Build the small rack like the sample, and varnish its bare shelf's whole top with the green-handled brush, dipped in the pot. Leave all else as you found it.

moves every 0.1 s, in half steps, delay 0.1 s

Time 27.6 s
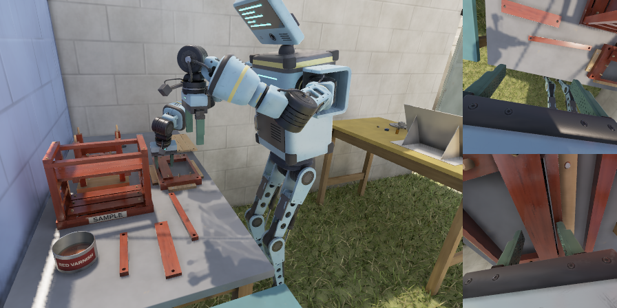C522 R424632540491597524407501463056e466563592 L474564440499600500463500593110e544541436

R487430549494500498500
R482428566493500497500
R481432572491500496500e470466596
R480436576491502496500e477466594
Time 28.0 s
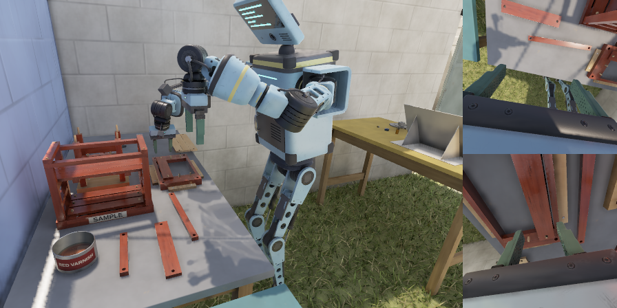C522 R422617551492598519407500463056e459557607 L473564440499600500463499593110e544541436

R480436576491500496500e485470589
R480436576491500496500e491472585
R480434576491500496500
R480436576491500494500
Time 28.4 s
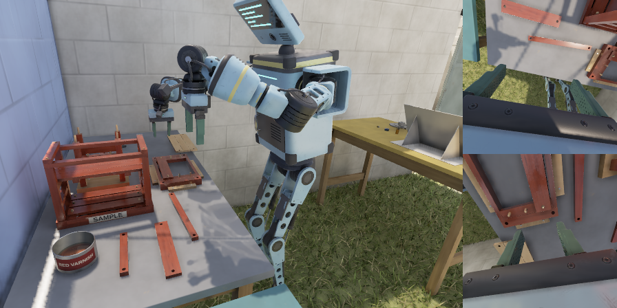C522 R417603567494599512407499463056e456550628 L474564440499600500463499593110e544541436

R480434576491500496500
R481434574491500496500
R483438575493500497500
R482440570493500497500
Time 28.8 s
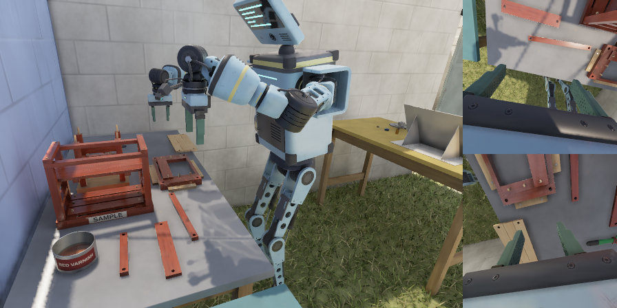C522 R413589584497600505407499463056e457545644 L474564440499600500463499593110e544541436

R483444564493502497500e512472546
R486458550494502498500
R491472533496500498500
R496486516
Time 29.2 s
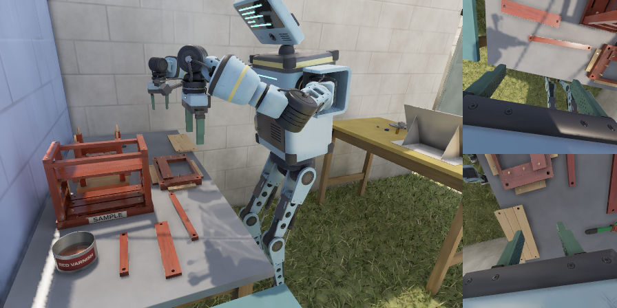C522 R410579596499600500407499463056e459540654 L474564440499600500463500593110e544541436

hold
hold
hold
B504496505
B510490514
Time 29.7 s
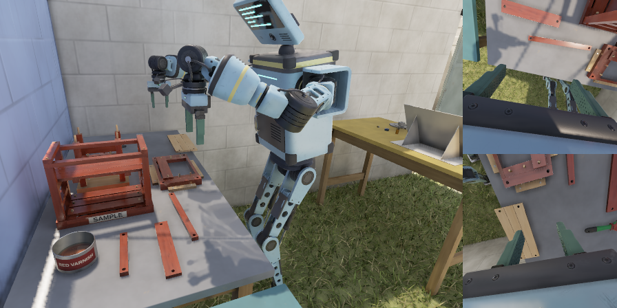C522 R410577597499600500407499463056e460539655 L474564440499600500463499593110e544541436

B516483525
B522477534
B528472540
B531469545
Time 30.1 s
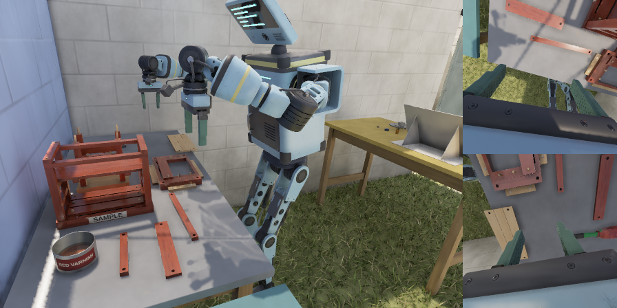C522 R398577589499600500410499456056e446539651 L474564437499600500455499589110e545541439

R497502501 B532468547
B532469546
B530471543
B526474539
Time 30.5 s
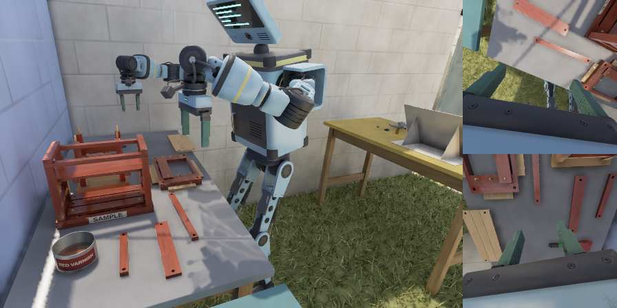C522 R378578573499600500417499444056e417539641 L475564433499600500443500582110e545541445

B521479532
R503498500500500500500 B515485523
B508491513
hold
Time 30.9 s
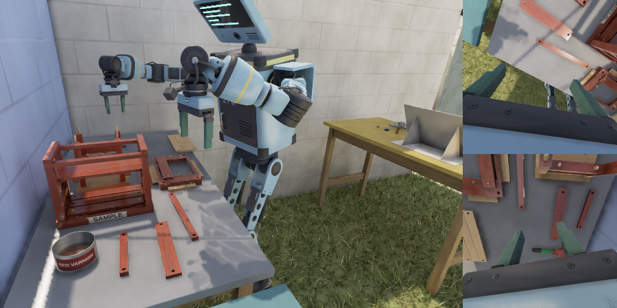C522 R367578561500600500423500436056e398539631 L476564430499600500436500577110e545541448

hold
hold
hold
hold
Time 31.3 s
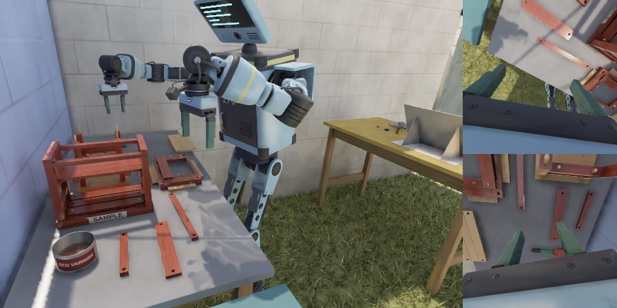C522 R368577561499600499423499436056e397539631 L477563430499600500436499577110e545541449

hold
hold
hold
L491522498499486502461e503502500
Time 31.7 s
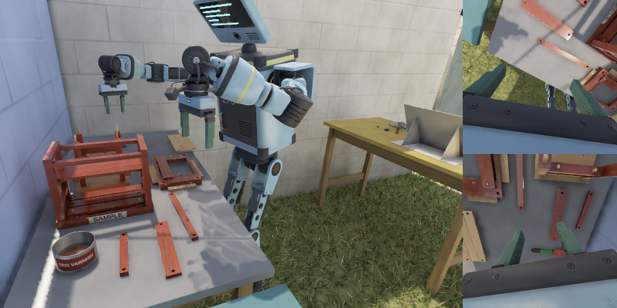C522 R367577561500600500423499436056e397539631 L476564430499600500436500577110e545541449

L481548495495472503500e506504500
L472570492492460504500e504506498
L465584492491450505500e496518502
L462594489489444507500e485534506
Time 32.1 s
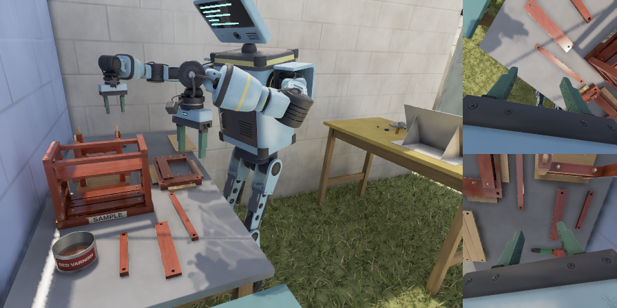C522 R367578561500600500423499436056e397539631 L472575429498600495420501560071e545541449

L462590489489442507500e478538510
L464596490489442504500e470542511
L462596489487442503500e462542515
L463596488487442503500e455540520
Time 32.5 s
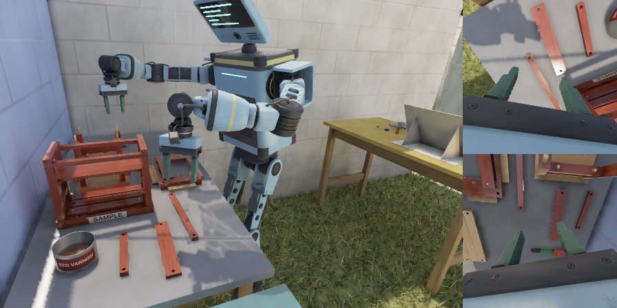C522 R367578561500600500423499436056e397539631 L464596426499599486402501520071e540549451

L465586489487444503500e450542529
L468586491487448500500
L472582492488452498500
L477562494490462499500
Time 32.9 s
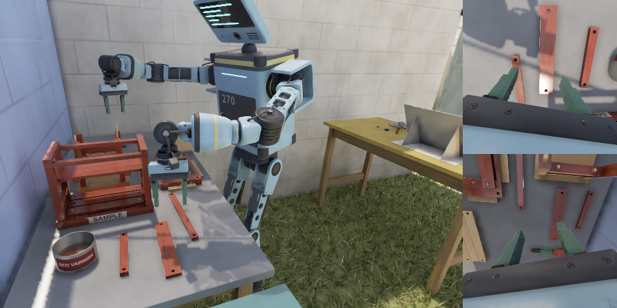C522 R367577561499600500423499436056e397539631 L456615424506597478402501479071e529558457

L485540496494474500500
L494520498496488502500
hold
L500500500500500500500
